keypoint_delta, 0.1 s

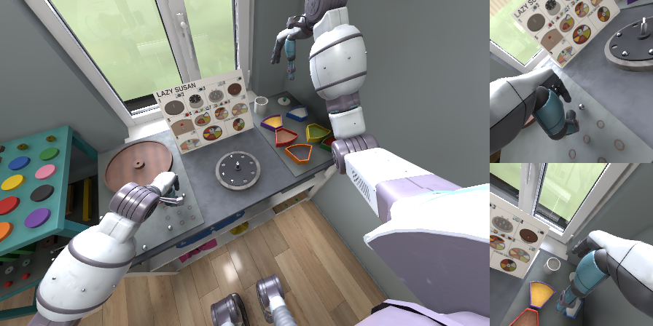R 160 349 715, 1 100 0, -37 1 93, 119, tips 21 -14 152, 30 130 154, 6 130 155. L -280 628 261, -1 100 -1, 17 -1 -98, 10, tips 24 -36 133, 26 -80 135, 9 -54 92. Base. Head -22 56. Camera 673, 0 83 55, 100 0 0

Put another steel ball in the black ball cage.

Rt500500500 L506508503499499504501499496t500500500i500500500m500500500 B500500500 E501500
